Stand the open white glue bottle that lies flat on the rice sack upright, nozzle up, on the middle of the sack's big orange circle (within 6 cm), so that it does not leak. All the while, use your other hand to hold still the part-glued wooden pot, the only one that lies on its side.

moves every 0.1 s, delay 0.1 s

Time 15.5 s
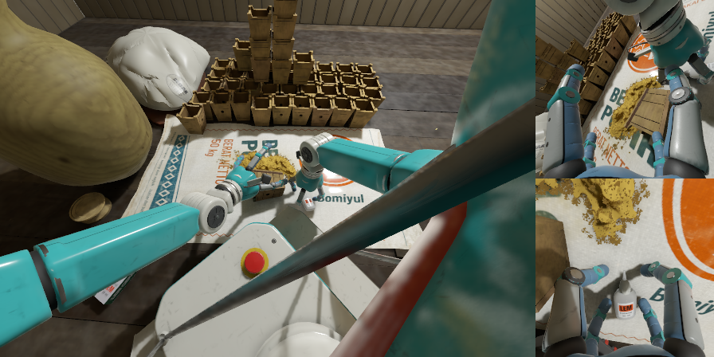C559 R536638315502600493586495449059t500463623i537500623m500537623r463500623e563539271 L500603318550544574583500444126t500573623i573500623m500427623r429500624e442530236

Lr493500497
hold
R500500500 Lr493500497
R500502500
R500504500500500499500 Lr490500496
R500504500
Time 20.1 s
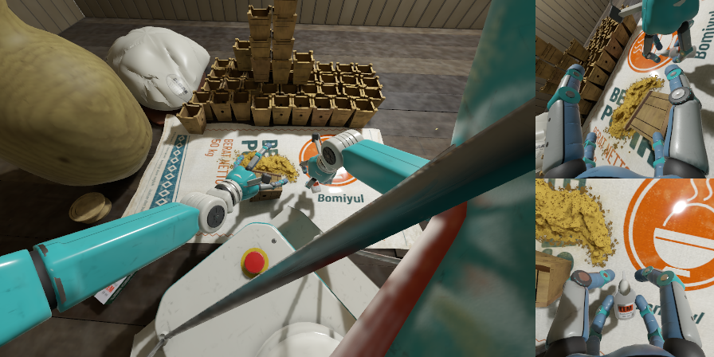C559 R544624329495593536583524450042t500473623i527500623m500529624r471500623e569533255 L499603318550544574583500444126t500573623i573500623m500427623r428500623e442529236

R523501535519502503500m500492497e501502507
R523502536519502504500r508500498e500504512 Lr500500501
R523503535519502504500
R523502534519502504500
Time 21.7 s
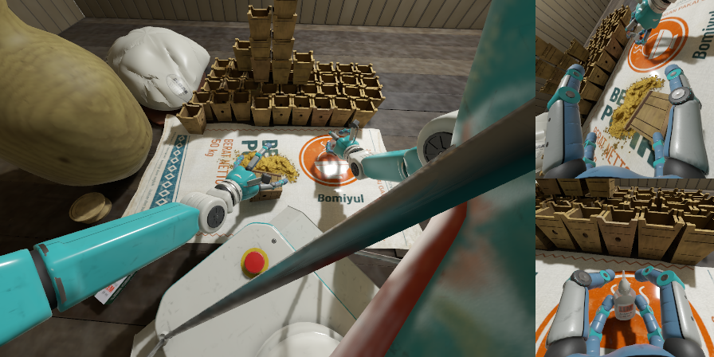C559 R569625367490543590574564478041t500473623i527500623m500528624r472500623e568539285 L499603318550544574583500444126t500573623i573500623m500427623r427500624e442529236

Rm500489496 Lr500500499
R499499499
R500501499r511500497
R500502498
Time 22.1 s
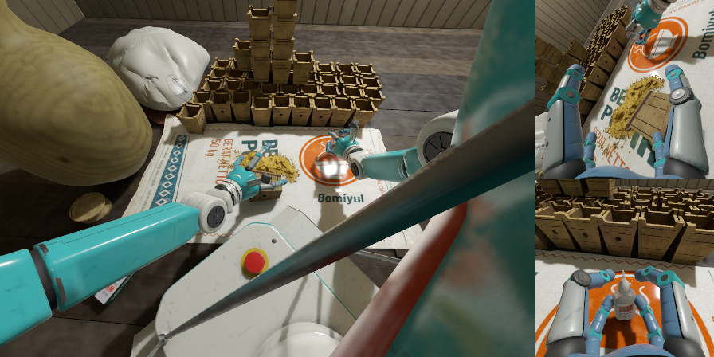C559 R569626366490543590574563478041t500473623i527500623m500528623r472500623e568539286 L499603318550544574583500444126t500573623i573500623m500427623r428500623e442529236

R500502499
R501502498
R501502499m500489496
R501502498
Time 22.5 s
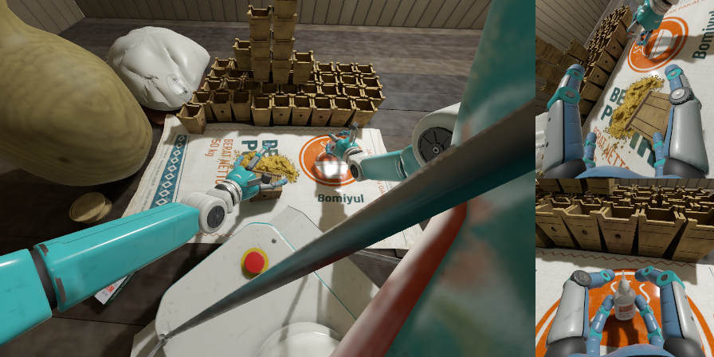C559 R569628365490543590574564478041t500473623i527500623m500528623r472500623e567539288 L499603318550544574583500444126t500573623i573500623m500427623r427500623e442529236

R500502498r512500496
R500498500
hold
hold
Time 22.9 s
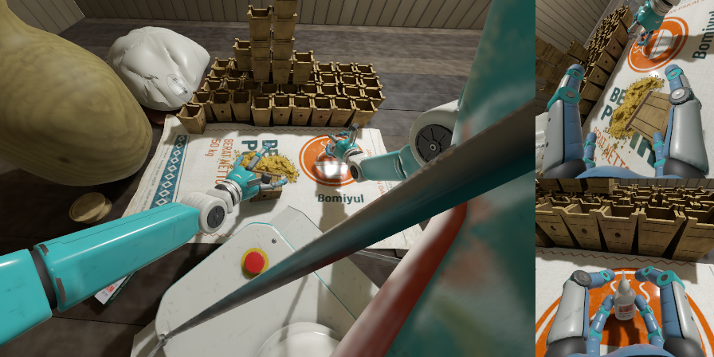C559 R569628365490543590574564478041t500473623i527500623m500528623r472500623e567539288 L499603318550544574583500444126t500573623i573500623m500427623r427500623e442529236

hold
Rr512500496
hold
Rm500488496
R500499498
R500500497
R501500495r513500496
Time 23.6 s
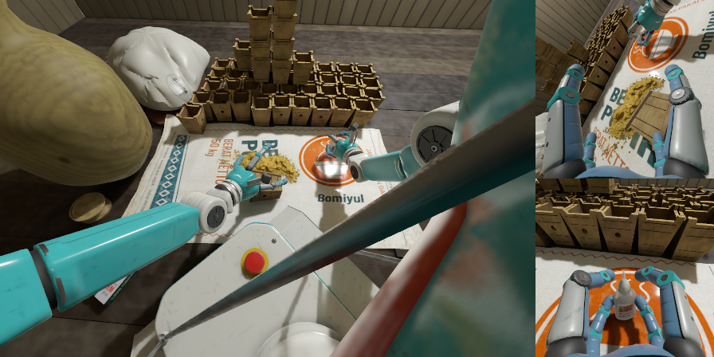C559 R569628365490543590574564478041t500473623i527500623m500528623r472500623e567539288 L499603318550544574583500444126t500573623i573500623m500427623r427500623e442529236

R501499495
R500499495
R500500495
R501500495
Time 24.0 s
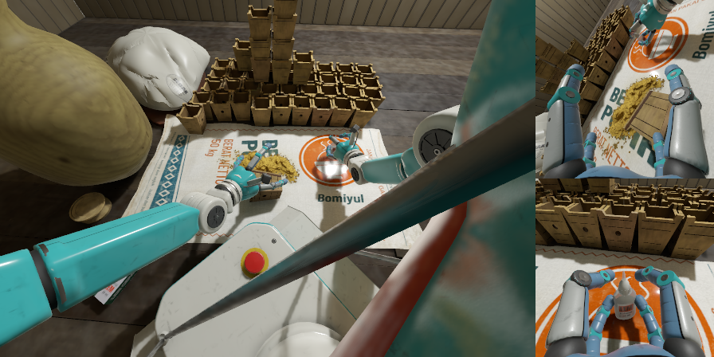C559 R569628363490543590574564478041t500473623i527500623m500528623r472500623e568539287 L499603318550544574583500444126t500573623i573500623m500427623r427500623e442529236

R501500495
R501500495
R500499495
R500499495m500487496
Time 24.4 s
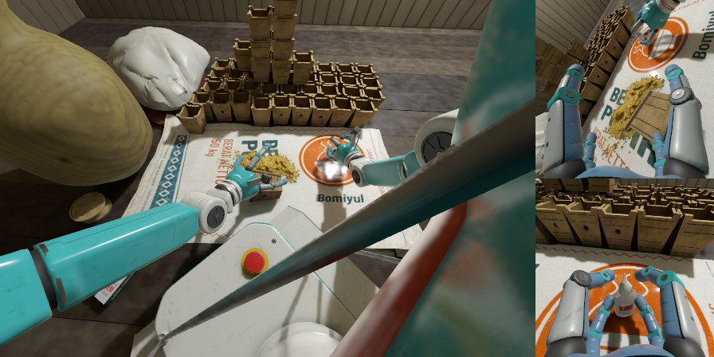C559 R570628361490543590574564478041t500473623i527500623m500528623r473500623e568539285 L499603318550544574583500444126t500573623i573500623m500427623r427500623e442529236

R500500495
hold
hold
hold
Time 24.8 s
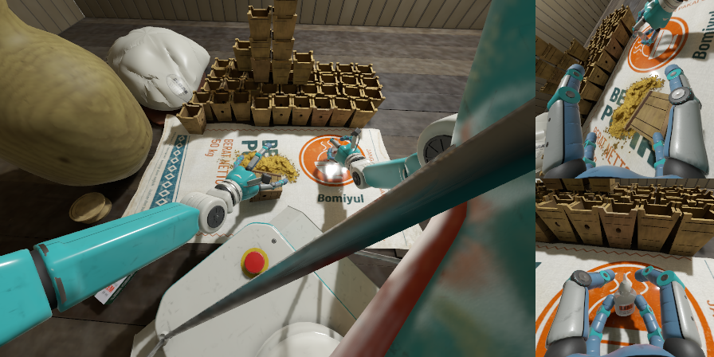C559 R569628360490542590574564478041t500473623i527500623m500528623r473500623e568539284 L499603318550544574583500444126t500573623i573500623m500427623r427500623e442529236

hold
Rr511500496
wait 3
Rm500487495 L500499500
L500500500
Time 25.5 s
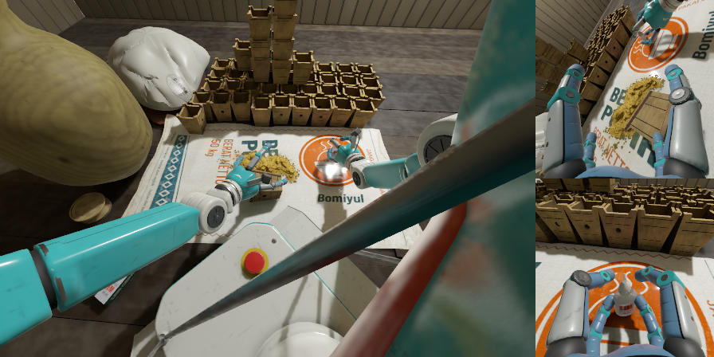C559 R569628360490542590574564478041t500473623i527500623m500528623r473500623e568539284 L499603318550544574583500444126t500573623i573500623m500427623r427500623e442529236

hold
Rr511500497
hold
hold
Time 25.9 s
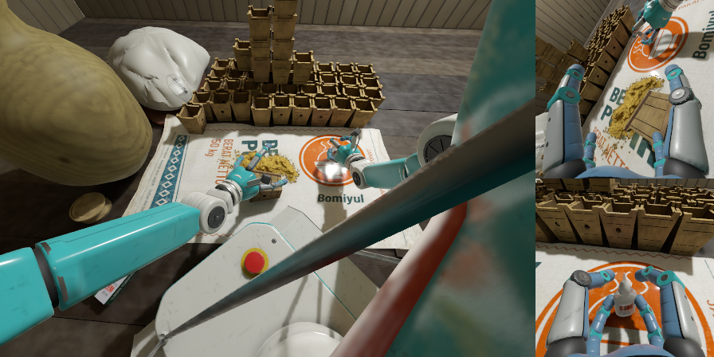C559 R569628360490542590574564478041t500473623i527500623m500527623r473500623e568539284 L500604318550544574583500444126t500573623i573500623m500427623r428500623e443529236

Lr499500500
Rr511500497
L500499500
R500499500
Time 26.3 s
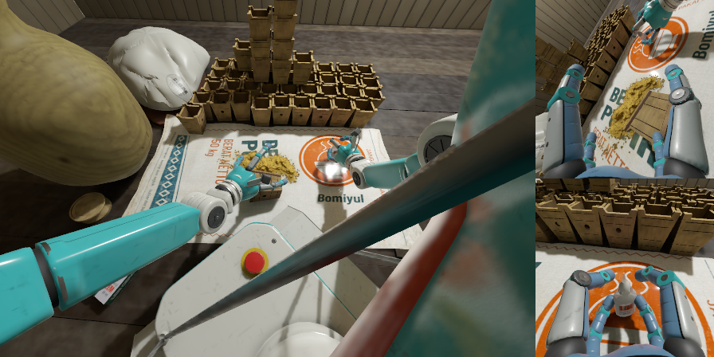C559 R569628360490542590574564478040t500473623i527500623m500527623r473500623e568539284 L500603318550544574583500444126t500573623i573500623m500427623r431500624e443529236

Lr496500499
Rr511500497
Lr495500498
R500499500
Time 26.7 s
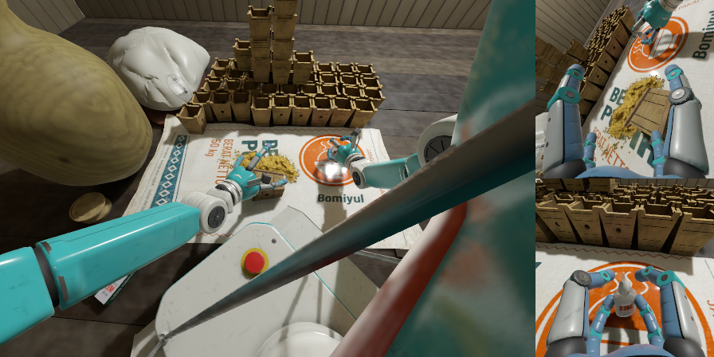C559 R569628360490543590574564478040t500473623i527500623m500527623r473500623e568539284 L500604318550544574583500444126t500573623i573500623m500427623r430500625e443529236

Lr494500497
Lr494500497
Lr493500497
Rt500495500i505500500m500492496r506500497
Rt500486500i514500501m500502498r495500499 Lr493500497
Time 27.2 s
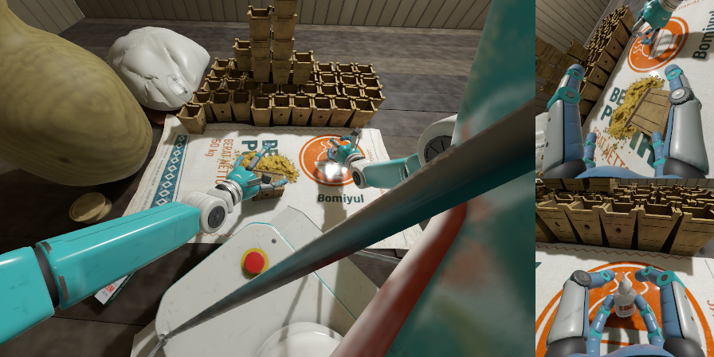C559 R569628360490543590574564478041t500472623i527500623m500527623r473500623e568539284 L500604318550544574583500444126t500573623i573500623m500427623r429500624e443529236

Rm500505498r493500499 Lr493500497
Ri510500500m500507499r491500499
Rm500509501r491500500 Lr490500496
Rm500509502r493500501 L499498499
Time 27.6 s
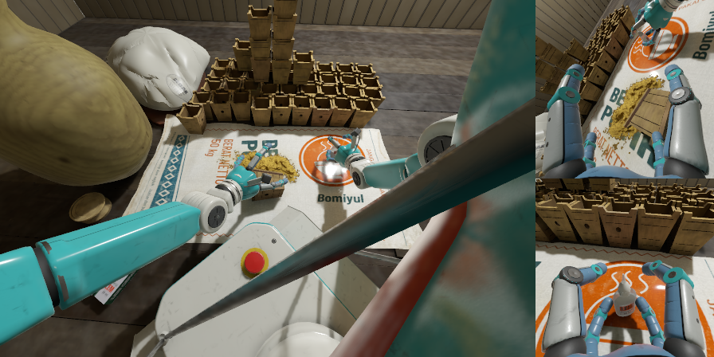C559 R569628360490543590574564478060t500460623i540500623m500533621r464500622e568539284 L500603318550544574583500444126t500573623i573500623m500427623r429500624e443529236

Rm500507502r495500501
Lr492500497
R500497498t500496500i505500500m500507500r494500500
R501491488t500494500i506500500m500507500r493500500 Lr493500497
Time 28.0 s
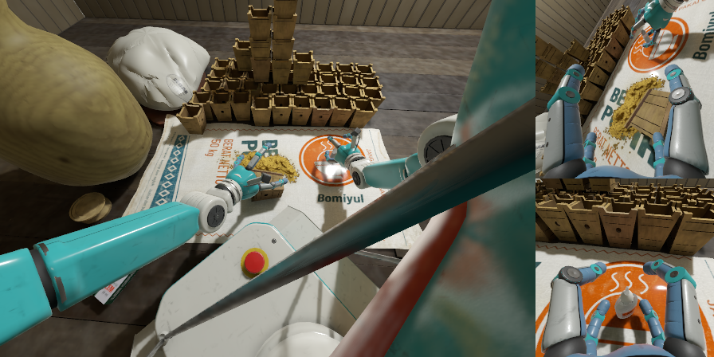C559 R569628360490543590574564478068t500459623i541500623m500540623r459500623e568539283 L499603318550544574583500444126t500573623i573500623m500427623r427500624e442529236

R502484476 L500499499r494500497
R503475467498499501500 L500498499
R503468464497499501500
R503463464496500500500 Lr495500497
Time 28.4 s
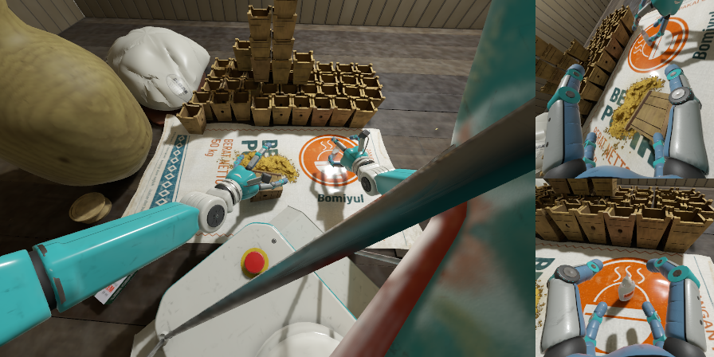C559 R571618348490545589574563476079t500454623i546500623m500546623r454500623e574534261 L499603318550544574583500444126t500573623i573500623m500427623r426500623e442530236

R502463468496500500500
R501468476497499501500 Lr496500498
R501477483498499501500
R501488491499500500500 Lr497500498
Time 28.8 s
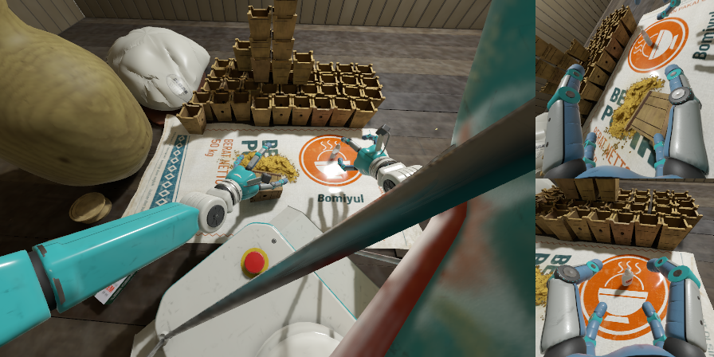C559 R572605337490550586574562473079t500453623i546500623m500546623r453500623e578524244 L499603318550544574583500444126t500573623i573500623m500427623r426500622e442530236

R500496498 Lr497500499
R500498501 Lr497500499
Lr497500499
L500497499r498500499
L500493499
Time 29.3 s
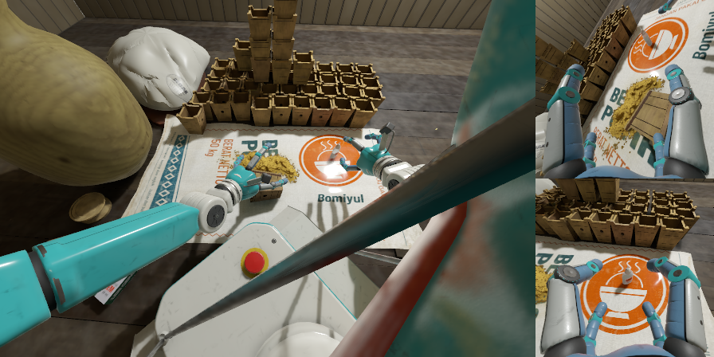C559 R572604336490550586574561473079t500453623i546500623m500546623r453500623e578524243 L499603318550544574583500444126t500573623i573500623m500427623r426500623e441530235

L499487497r499500499
L497478495r502500501
L493472492e503520451
L487469491r502500501e508517452
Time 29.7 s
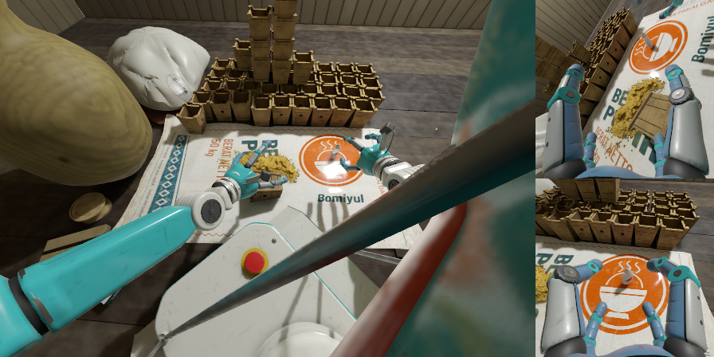C559 R572604336490550586574561473079t500453623i546500623m500546623r453500623e578524243 L499596316551544574583500444126t500573623i573500623m500427623r425500622e440536221

L480468487
L475467483
L477472484
L484480488
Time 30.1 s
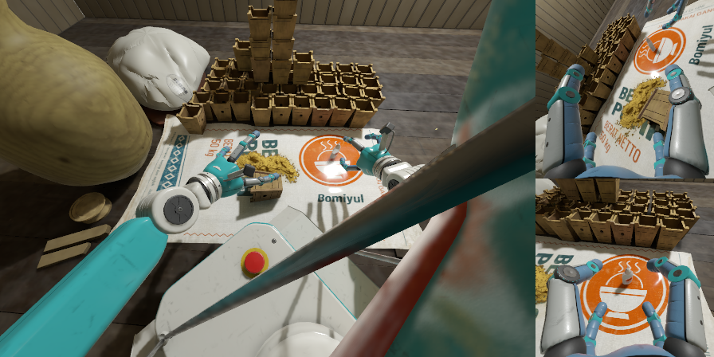C559 R572604336490550586574561473079t500453623i546500623m500546623r453500623e578524243 L490583310550545574583500444126t500573623i573500623m500427623r427500623e439540204

L492489493
L498495498
hold
hold
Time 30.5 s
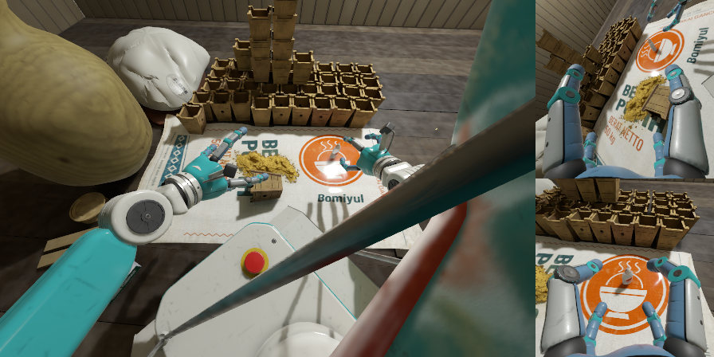C559 R572604336490550586574561473079t500453623i546500623m500546623r453500623e578524243 L487580308550544574583500444126t500573623i573500623m500427623r427500623e438541201

hold
hold
hold
hold
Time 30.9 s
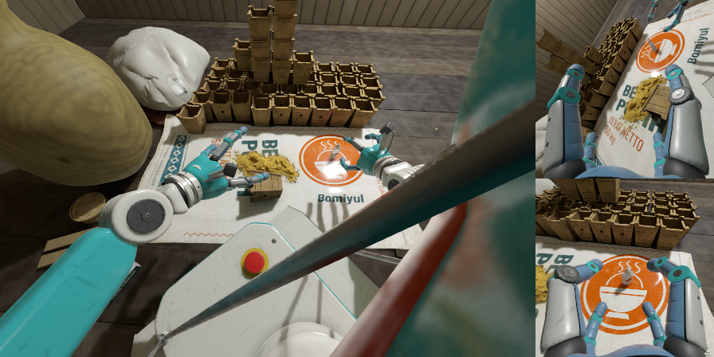C559 R572604336490550586574561473079t500453623i546500623m500546623r453500623e578524243 L487580308550544574583500444126t500573623i573500623m500427623r427500623e438541201

hold
hold
hold
hold
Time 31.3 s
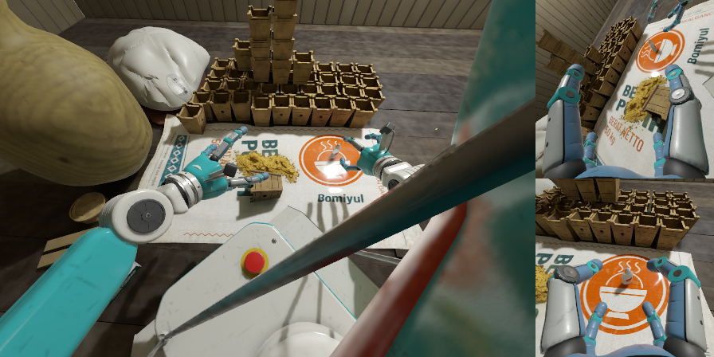C559 R572604336490550586574561473079t500453623i546500623m500546623r453500623e578524243 L487580308550544574583500444126t500573623i573500623m500427623r427500623e438541201

done
